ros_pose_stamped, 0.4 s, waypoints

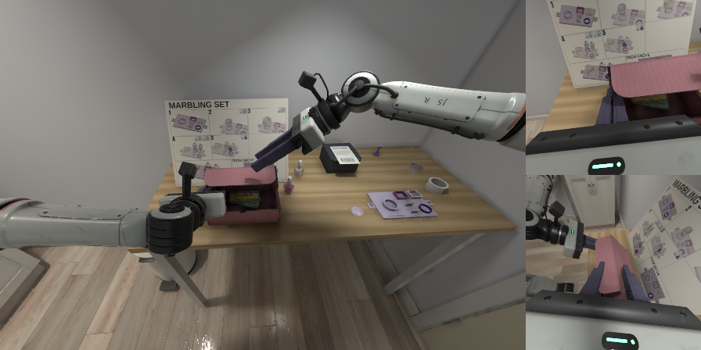R 524 -22 203, 9 75 -66, 96 -23 -13, 42. L 532 125 97, 84 0 -55, 1 -100 1, 2. Base. Head -4 42. Camera 153 -6 488, 74 -5 -67, -7 -100 0
right_pose: {position: {x: 0.5236, y: -0.0222, z: 0.2029}, orientation: {x: -0.732, y: -0.541, z: -0.285, w: 0.301}}
right_gripper: {position: 0.0422}
left_pose: {position: {x: 0.5317, y: 0.1250, z: 0.0975}, orientation: {x: 0.879, y: 0.005, z: 0.476, w: 0.001}}
left_gripper: {position: 0.0022}
base: {forward: 0.0000, left: 0.0000, turn_left: 0.000}
head: {pan: -0.070, tilt: 0.734}

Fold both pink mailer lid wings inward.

right_pose: {position: {x: 0.5265, y: 0.0324, z: 0.1925}, orientation: {x: -0.708, y: -0.575, z: -0.249, w: 0.326}}
left_pose: {position: {x: 0.5322, y: 0.1250, z: 0.0967}, orientation: {x: 0.880, y: 0.006, z: 0.476, w: 0.002}}
left_gripper: {position: 0.0004}
head: {pan: -0.072, tilt: 0.734}
